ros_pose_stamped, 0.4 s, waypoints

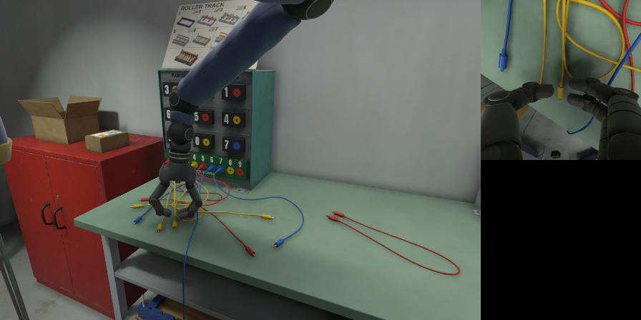R 574 -103 26, -16 4 -99, 59 -80 -13, 21, tips 0 -23 158, 15 21 160, -15 22 160. Base. Camera -42 -608 464, 86 40 -31, 42 -91 1
pose: {position: {x: 0.5745, y: -0.1032, z: 0.0263}, orientation: {x: -0.946, y: -0.313, z: 0.071, w: 0.044}}
gripper: {position: 0.0214}
thumb: {thumb_x: 0.0000, thumb_y: -0.0226, thumb_z: 0.1583}
index: {index_x: 0.0152, index_y: 0.0211, index_z: 0.1602}
middle: {middle_x: -0.0152, middle_y: 0.0215, middle_z: 0.1600}
base: {forward: 0.0000, left: 0.0000, turn_left: 0.000}

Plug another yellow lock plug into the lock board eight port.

pose: {position: {x: 0.5583, y: -0.1143, z: 0.0087}, orientation: {x: -0.946, y: -0.314, z: 0.072, w: 0.049}}
gripper: {position: 0.0218}
thumb: {thumb_x: 0.0000, thumb_y: -0.0225, thumb_z: 0.1583}
index: {index_x: 0.0152, index_y: 0.0210, index_z: 0.1603}
middle: {middle_x: -0.0152, middle_y: 0.0226, middle_z: 0.1606}
base: {forward: 0.0000, left: 0.0000, turn_left: -0.001}
